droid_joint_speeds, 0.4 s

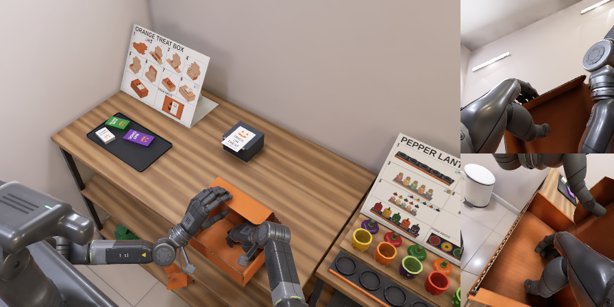R joints 53 21 -69 69 83 -56 -50, 492 -22 817, 2 0 -100, 11 99 0, 57, tips 15 11 124, 21 84 125, 4 83 125, -13 82 122, -27 85 109. L joints 17 24 -53 93 -110 -45 134, 510 48 984, 94 -31 -15, -16 1 -99, 52, tips 15 -15 125, 21 -82 125, 4 -83 126, -12 -83 121, -27 -82 109. Torso joints 360. Base. Camera -27 -389 1958, 53 42 -74, 61 -79 -1

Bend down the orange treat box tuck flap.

[0.00, 0.00, 0.00, 0.00, 0.00, 0.00, 0.00, 0.44, 0.000, 0.000, 0.000, 0.001, -0.005, -0.001, 0.000, -0.003, -0.001, 0.000, 0.000, 0.000, 0.000, 0.000, 0.000, -0.08, 0.00, 0.09, 0.13, 0.19, 0.16, -0.21, 0.62, 0.000, 0.000, 0.000, 0.000, 0.009, -0.001, -0.001, 0.011, -0.001, 0.000, 0.011, 0.001, 0.000, 0.000, 0.000, 0.000, 0.000, 0.000, 0.000]
